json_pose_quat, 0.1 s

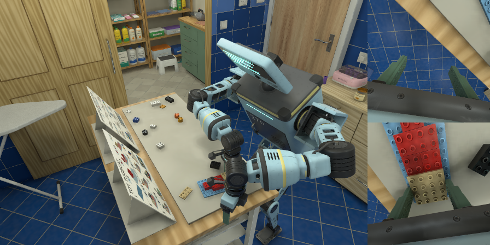R 434 107 893, -1 0 -100, -25 -97 0, 63. L 580 283 947, 1 0 -100, -92 -39 -1, 82. Base. Camera 1001 691 1764, -41 -70 -58, -84 53 -5
{"right": {"position": [0.434, 0.107, 0.893], "rotation": [0.000, -0.992, 0.126, 0.007], "gripper": 0.063}, "left": {"position": [0.580, 0.283, 0.947], "rotation": [0.002, -0.833, 0.553, -0.004], "gripper": 0.082}, "base": [0.000, 0.000, 0.000]}

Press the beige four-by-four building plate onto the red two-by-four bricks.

{"right": {"position": [0.434, 0.107, 0.872], "rotation": [0.000, -0.992, 0.127, 0.010], "gripper": 0.053}, "left": {"position": [0.581, 0.283, 0.945], "rotation": [0.001, -0.833, 0.553, -0.004]}}
